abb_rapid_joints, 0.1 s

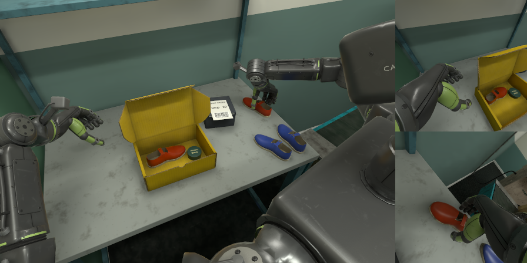R joints 84 50 -95 87 59 -99 122, 519 -380 33, -3 6 -100, 10 -99 -6, 64, tips 15 7 124, 21 86 125, 4 86 125, -12 86 122, -28 89 109. L joints 57 51 -31 83 92 -73 12, 563 259 201, -9 -55 -83, -96 28 -8, 60, tips 15 -9 124, 21 -84 125, 4 -85 125, -13 -85 121, -27 -86 109. Torso joints 359. Base. Camera 37 305 657, 57 -42 -71, -59 -81 1
T_ROB_R: MoveAbsJ [83.6,50.0,-95.5,87.2,58.7,-98.7,122.1], vmax, fine, tool0;
T_ROB_R: g_MoveTo 63.8;
T_ROB_R: Set_thumb [14.8,7.3,124.3];
T_ROB_R: Set_index [20.9,86.0,125.3];
T_ROB_R: Set_middle [4.2,86.3,125.4];
T_ROB_R: Set_ring [-12.2,86.5,122.0];
T_ROB_R: Set_little [-27.8,89.0,109.3];
T_ROB_L: MoveAbsJ [57.3,51.2,-31.2,83.5,92.4,-73.1,11.9], vmax, fine, tool0;
T_ROB_L: g_MoveTo 60.2;
T_ROB_L: Set_thumb [15.3,-9.3,124.3];
T_ROB_L: Set_index [20.7,-84.4,125.2];
T_ROB_L: Set_middle [4.4,-84.7,125.4];
T_ROB_L: Set_ring [-12.5,-84.8,121.4];
T_ROB_L: Set_little [-27.0,-86.2,109.1];
Set_torso [359.2];
Set_base [0.0,0.0,0.0];

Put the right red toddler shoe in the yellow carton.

T_ROB_R: MoveAbsJ [83.7,50.0,-95.4,87.2,58.7,-98.8,122.0], vmax, fine, tool0;
T_ROB_R: g_MoveTo 59.2;
T_ROB_R: Set_thumb [14.8,11.3,124.3];
T_ROB_R: Set_index [21.0,82.0,125.3];
T_ROB_R: Set_middle [4.2,82.3,125.4];
T_ROB_R: Set_ring [-12.2,83.5,122.0];
T_ROB_R: Set_little [-27.8,88.0,109.3];
T_ROB_L: g_MoveTo 60.0;
T_ROB_L: Set_thumb [15.3,-9.6,124.3];
T_ROB_L: Set_index [20.6,-83.8,124.8];
T_ROB_L: Set_ring [-12.6,-84.9,121.4];
T_ROB_L: Set_little [-27.0,-86.3,109.1];
Set_base [0.0,-0.1,0.0];
